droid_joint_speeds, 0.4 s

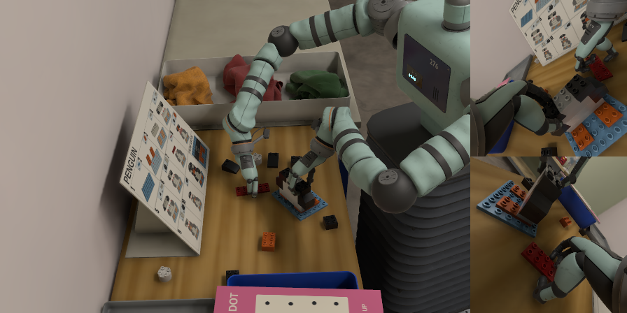R joints 65 45 -80 75 123 -44 -45, 517 -119 -2, 1 2 -100, 19 98 2, 23, tips 13 14 90, 14 62 91, 5 37 63. L joints 72 25 -80 111 77 -126 156, 419 2 83, 1 0 -100, -97 -25 0, 26, tips 12 -18 104, 19 -57 105, 5 -57 104. Torso joints 267. Base. Camera 857 950 1083, -21 -73 -65, -94 33 -7

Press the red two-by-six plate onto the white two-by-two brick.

[0.00, 0.00, 0.00, 0.01, 0.00, 0.00, 0.00, 0.75, -0.001, -0.008, -0.001, 0.003, -0.012, -0.001, 0.000, 0.000, 0.000, 0.00, 0.00, 0.00, 0.01, 0.01, -0.01, 0.01, 0.86, 0.000, 0.000, 0.000, 0.000, 0.000, 0.000, 0.000, 0.000, 0.000, 0.000, 0.000, 0.000, 0.000]
